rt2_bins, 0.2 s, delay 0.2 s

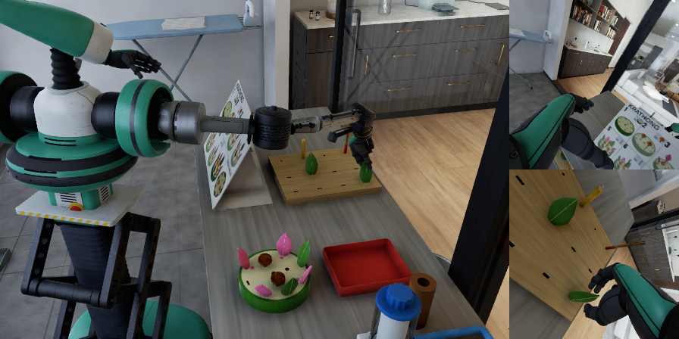R 403 -762 84, -9 -45 -89, 88 38 -28, 27, tips 15 26 124, 24 68 125, 7 68 125, -10 40 66, -22 39 59. L 502 8 325, -12 -85 -51, -99 13 2, 96, tips 15 12 123, 21 -106 124, 4 -106 125, -13 -107 122, -28 -104 102. Base. Camera -882 -698 867, 82 20 -54, 22 -98 -3

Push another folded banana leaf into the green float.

0 127 128 125 128 128 128 217 128 130 128 128 125 128 128 125 128 128 128 128 128 128 128 128 128 128 128 128 128 0 128 128 128 128 128 128 128 128 128 128 128 128 128 128 128 128 128 128
